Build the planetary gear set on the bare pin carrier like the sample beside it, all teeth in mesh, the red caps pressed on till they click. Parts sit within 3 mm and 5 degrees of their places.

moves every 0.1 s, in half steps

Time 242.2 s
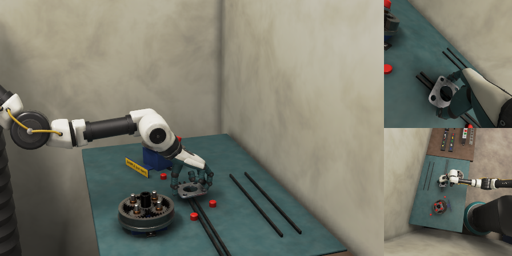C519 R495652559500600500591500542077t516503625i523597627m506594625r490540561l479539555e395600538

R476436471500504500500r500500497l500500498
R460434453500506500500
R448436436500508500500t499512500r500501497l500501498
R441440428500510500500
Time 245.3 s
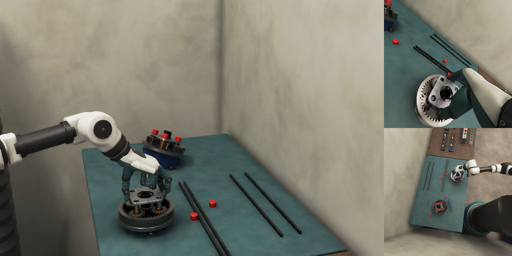C519 R467640523500600503596499529077t516503625i523597627m506594625r490543556l478541551e369595485

R499508502
R499506502
R499504502
Rt500513500i500499500m500488499
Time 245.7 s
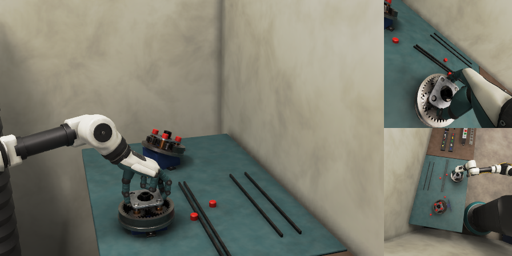C519 R467642523500600503596499529077t515503625i524596627m506594625r490543556l478541551e369596486

hold
hold
R499504502
R499512502
R499514502
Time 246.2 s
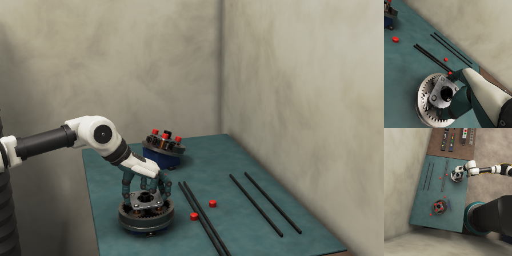C519 R467643523500600503596499529077t515503625i524596627m506594625r490543556l478541551e369597487

R499510502
R499504502
hold
hold
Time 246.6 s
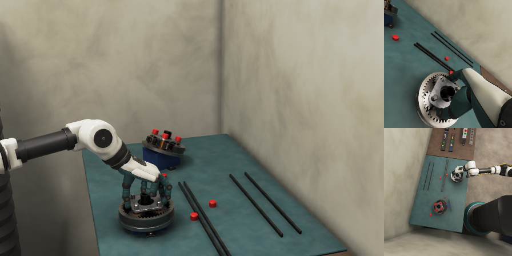C519 R467645523500600503596499529078t515502624i524596627m506594625r490543556l478541551e368598488

Rt500510500m500491500
Rt500503500m500497500
Rt500499500i500501500m500501500
Rt500497500i500503500m500503500
Rt500496500i500504499m500504500
Ri500501500
Rt500495500i500499500m500503500r500499502l500499502
Ri500498500r500498506l501498505
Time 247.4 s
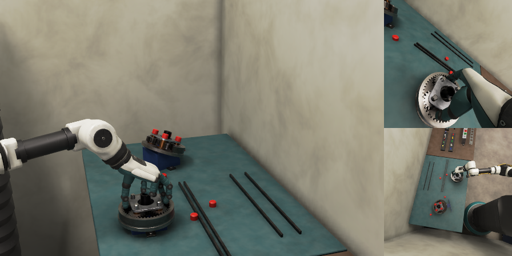C519 R467645523500600503596499529087t515496624i524598627m506599625r490542557l478541552e368598488

R499494502i500500499m500501500r500499505l500499504
R499480502t500499500r500499503
R498462504r500498504l500500502
R498448504
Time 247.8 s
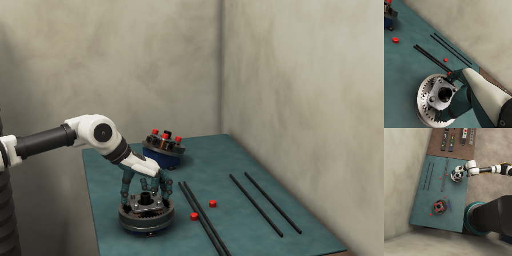C519 R467641523500600503596499529090t515494624i524599626m506599625r490540563l478540556e369596487

R497448501
R497464501r500500502l501500502
hold
Rr500501501
Rr500501501l500500501
hold
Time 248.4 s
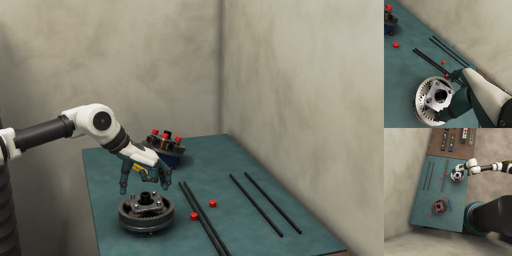C519 R467635523500600503596499529090t515494624i524599626m506599625r490540566l479540559e370592483

R500486504t500512500i499488500m500488500l500499501
R500468509
R503456528500498500500t500511500i500489500m500488500
R503460554500496500500t500511500i500489500m500488500
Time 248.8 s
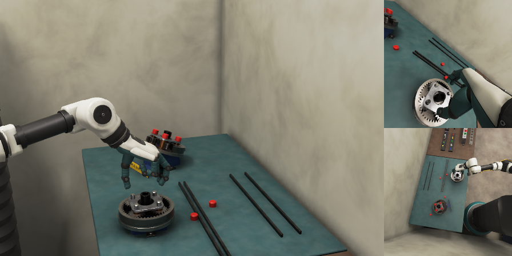C519 R467631525500600503596499529066t515506625i524587626m506588625r490540566l478539560e372591482

R506474582501492498500t500512500i500489500m500488500
R510492602499490497500t500510500i500489500m500488500
R512510611499488497500t500509500i500488500m500488500
R510522617498486499500t500510500i500494500m500495500
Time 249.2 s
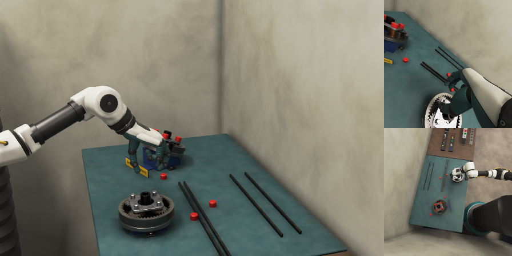C519 R469629542501600503594498535040t515518625i524573626m506573625r490540566l478539560e375605504

R509530614499484497500t500509500i500494500m500495500
R509532614499484497500t500504499i500495499m500496499r500500499
R509534610499484497500t502519494i499486497m500487496r500500497l501501498
R509534610499484497500t500508498i500495499m500496499r500500499l501500500
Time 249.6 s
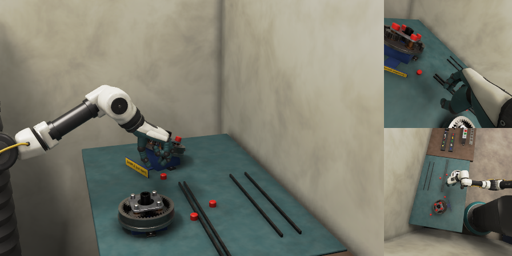C519 R472635564502600503589497545020t516529623i523563625m506565624r490540565l478539559e377611531

R509534605499486497500t502519494i499492497m500493497r500500498l501500498
R507532600499490497500t499491503i501507501m500506502r500500502l500500501
R506530587499492497500m500505502
R506530573
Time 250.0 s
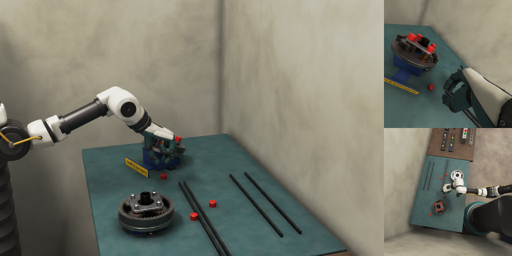C519 R474642583503600502586497552017t516533623i524564624m506565624r490540566l479539559e377610549

R503530554501496498500
R500532538
R500524520501498498500
hold
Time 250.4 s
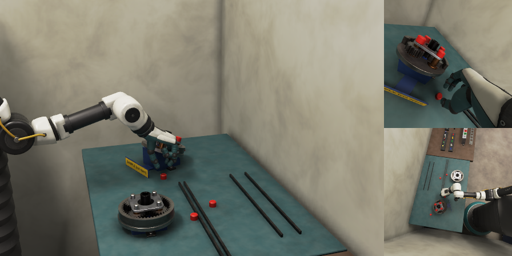C519 R475649591503600502584496553024t515528624i524566625m506566625r490540566l479539559e378609555

hold
R497496501
hold
R497500501
R496512500
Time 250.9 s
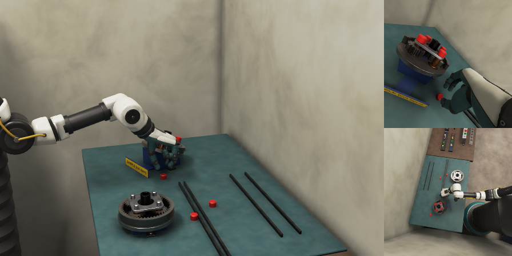C519 R475649592503600503584496553024t515528624i524566625m506566625r490540566l479539559e377609555

R495528497
R496534498
R496532498
R497522501
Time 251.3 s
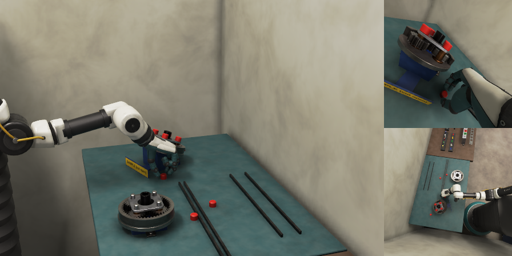C519 R474656591503600503584496553024t515528624i524566625m506566625r490540566l479539559e377610555

R497514501
R497506501
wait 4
Rt500499500
hold
R497498501
hold
hold
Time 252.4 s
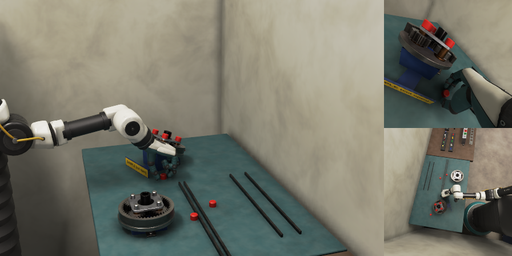C519 R474658591503600502584496553024t515528624i524566625m506566625r490540566l479539559e377610555

Rt500504500i500497500m500496500
hold
Rt500504500i500497500m500495500
Rt500504500i500497500m500495500
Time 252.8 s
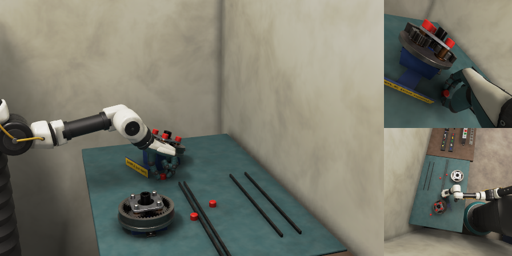C519 R474658591503600502584496553017t515531624i524563625m506562625r490540566l479539559e377610555

Rt500504500i500497500m500495500
Rt500499500i500497501m500501500
Ri499496501m500501500
Rt500506499i499499500m500496499
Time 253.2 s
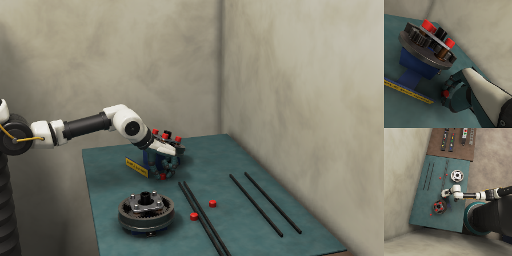C519 R474658591503600503584496553016t515530624i524560626m506561626r490540566l479539559e377610555

Rt501515496i499496497m500492497r500500497l500500498
Rt502523492i498492496m499489495l501500497
R497490501t502520493m499490496r500500497
R497476501r500500497l501501497
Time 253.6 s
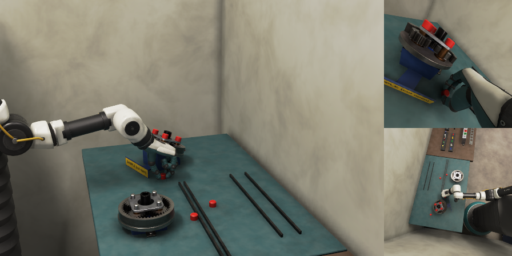C519 R474657591503600502584496553012t516534624i523561625m506559625r490540563l479539557e377610555

R495458491r500500497
R491446476t501519493i499490496m500490495r500500497l500500498
R485442451500502500500r500500497l500500498
R479446426500504500500t501520493l500500498
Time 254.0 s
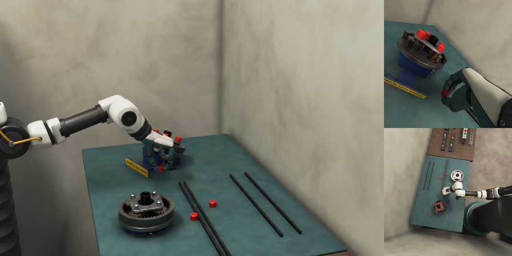C519 R473648585504600503585496553011t516533624i524561625m506559625r490540559l479540554e376611551

R475452407500506500500r500501497l500501498
R473460397500506500500t501521492l500501498
R473466393500506500500
R471470392500508500500
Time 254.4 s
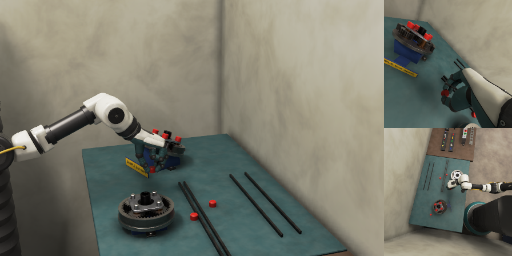C519 R468641565504600502587495549011t516534624i524561625m506559625r490541557l478541552e372614533

R471470392500508500500i498490497r500501499l500501499
R471470392500508500500
R474470395500508500500
R475474402m499489495r499502499
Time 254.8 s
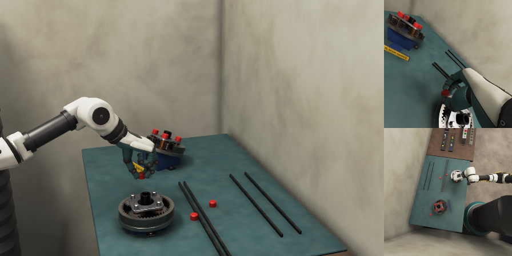C519 R462636544505600502590495544011t516534624i524561625m506559625r490542556l478542551e368608505

R476478414499504502500
R480486425
R485496442500502500500
R490510460500502500500
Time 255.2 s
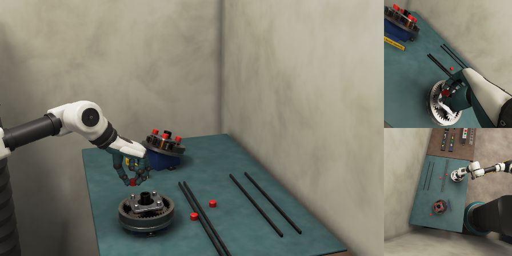C519 R459634530504600502590495543011t516534624i524561625m505559625r490543556l478542551e365592480

R493514477
hold
Rt500520493i498489496
hold
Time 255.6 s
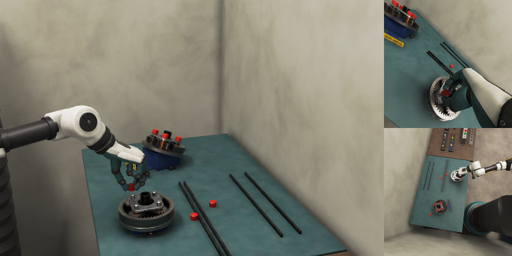C519 R458636528504600502591495542011t515534624i524561625m505559625r490543556l478542551e364588476

hold
hold
hold
R501498503
hold
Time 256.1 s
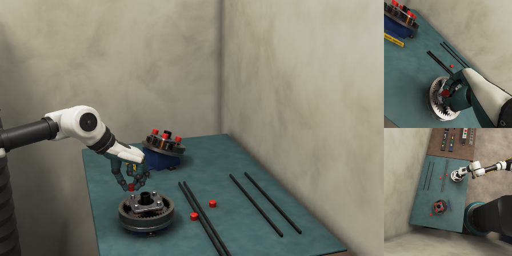C519 R458636528504600502591495542011t514534624i524560625m505559625r490543556l478542551e365588477

hold
hold
R501504503
R503510503
R503514503
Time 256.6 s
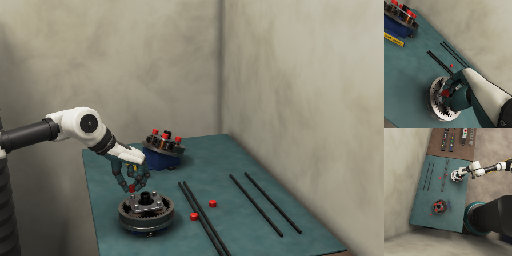C519 R459637528504600502591495542011t514534624i524560625m505559625r490543556l478542551e364590478

R501512503
R499514502
R499516502
R499512502
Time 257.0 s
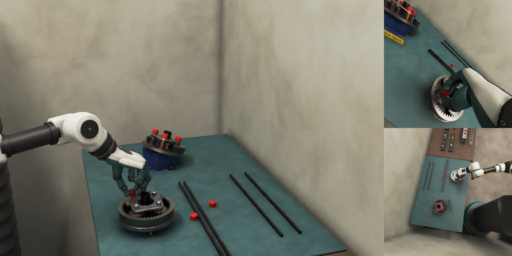C519 R459640528504600502591495542011t514534624i524560625m505559625r490543556l478542551e363593480

hold
hold
hold
Rt500510497i499495498m501495498
Rt500499500i500499500m500499500
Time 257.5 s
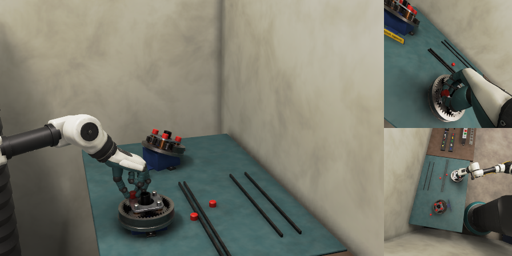C519 R459641528504600502591495542011t514533624i524560625m505559625r490543556l478542551e363593481

Rt500498500i500502500m500502500
Rt500497500i500504500m499503500
hold
hold
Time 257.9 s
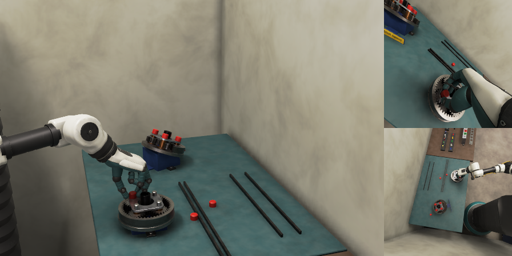C519 R459641528504600502591495542018t514530624i524564625m505562625r490543556l478542551e363593481

Ri500500501m501503500r500498504l500498503
Rt501499500l500499503
R501494503r500498507l501498506
R501486503i499500500r500500504l501499503
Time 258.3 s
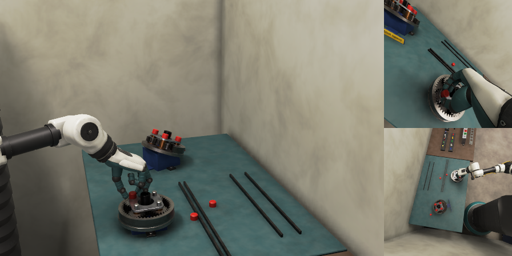C519 R459641528504600502591495542020t515529624i524564626m506565625r490541560l478540554e363593481

R501478503r500500504l500500503
R499476502i500501500l500500502
R505480504499500502500r500500502
R513486510498500504500r500500502
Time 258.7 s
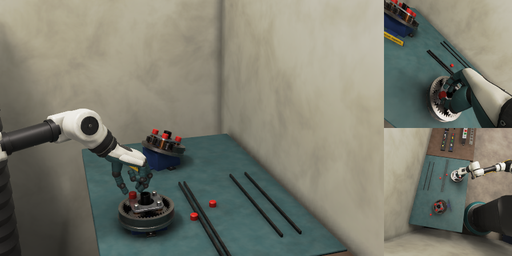C519 R459637528504600502591496542021t515529624i524565626m506565626r490541564l478540558e365591479

R522492515497500505500l501500501
R522496515497500505500r500499501
R516500512497500505500
R507506508l500499501
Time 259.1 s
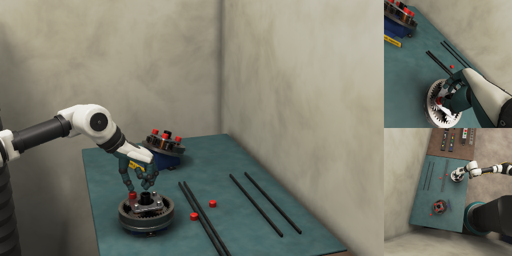C519 R463637530500600500591500542021t515529624i524565626m506565626r490540566l479540559e368596486

R501512503
R497516501
R497520501
R499526502
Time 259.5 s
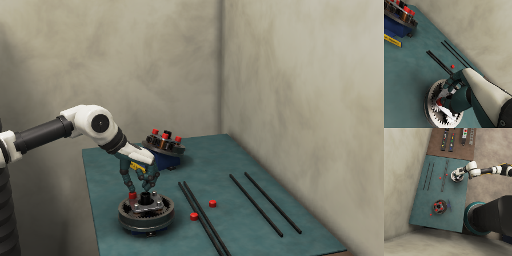C519 R463638531500600500591500542021t515529624i524565626m506565626r490540566l478539560e369597488

R500530500
Rt501500501
hold
hold
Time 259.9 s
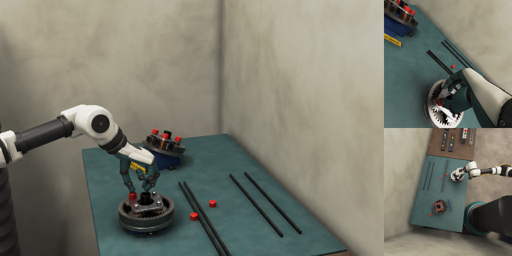C519 R463638531500600500590500543022t514528624i524565626m506565626r490540566l478539560e369598489

hold
R498508499t501499501i500501500m501502500
R497486501501500498500
R500464520501494498500i500501500
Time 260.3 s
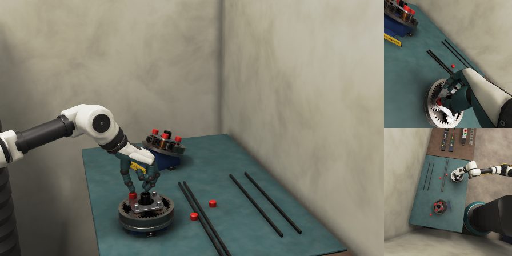C519 R463638530499600500591501543022t515529625i524566626m507566626r490540566l478539560e369597488

R500446544502484496500
R499454568501472498500
R499474579501466498500
R500492577501462498500
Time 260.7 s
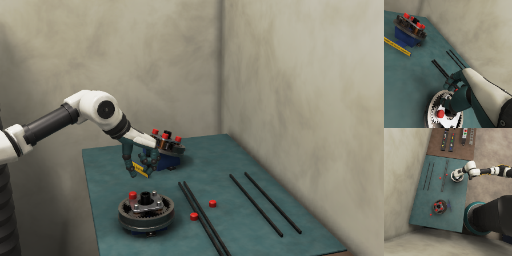C519 R463631541500600500583500556024t515527625i524566626m507567626r490540566l478539560e373600494

R501500569501460498500
R504504563501460498500
R504504563501462498500
R501504569501466498500
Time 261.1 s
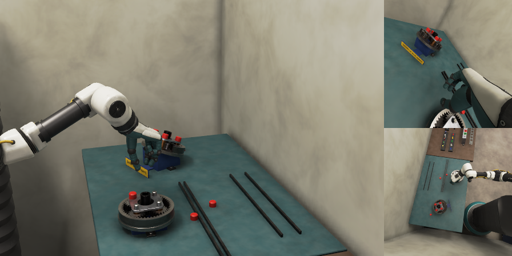C519 R464632553501600501566498575024t515527625i524566626m507567626r490540566l478539560e378605507

R499504570500472500500
R498504565500478500500
R499502555500486500500
R499500535501492498500
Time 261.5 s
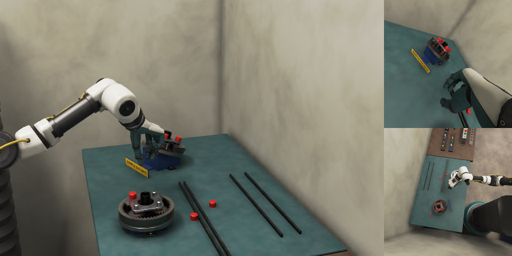C519 R465633566501600501553498585024t515527625i524566626m507567626r490540566l478539560e381608520

hold
hold
hold
hold
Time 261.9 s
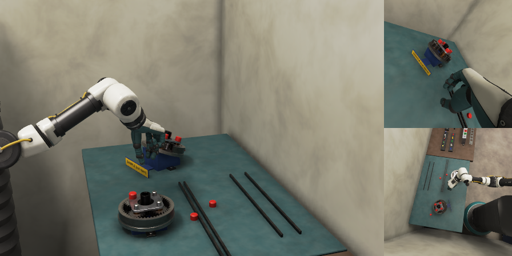C519 R465633567502600502552498585024t515527625i524566626m507567626r490540566l478539560e381608522

hold
hold
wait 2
B502499503
B510497511
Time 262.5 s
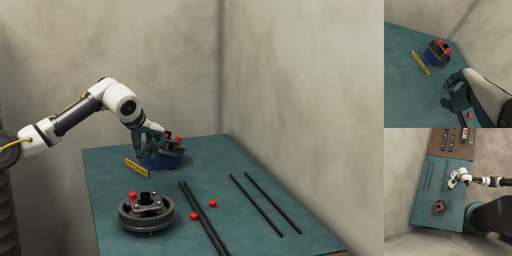C519 R465633568502600502552498586024t515527625i524566626m507567626r490540566l478539560e381608522

B520494522
R505502503499500502500 B530492533
B537490542
B542489547
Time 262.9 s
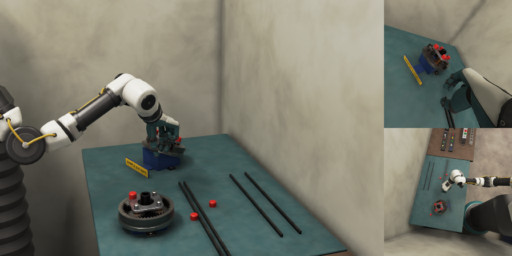C519 R476633582501600502544498590024t515527625i524566626m507567626r490540566l478539560e398608530

B543488548
B542489546
B536491540
B528493532
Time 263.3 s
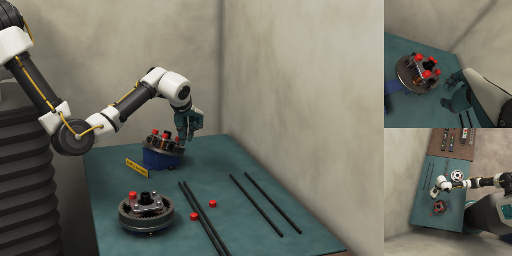C519 R493633607500600502531498595024t515527625i524566626m507567626r490540566l478539560e421608544

B518495520
B508497509
hold
hold
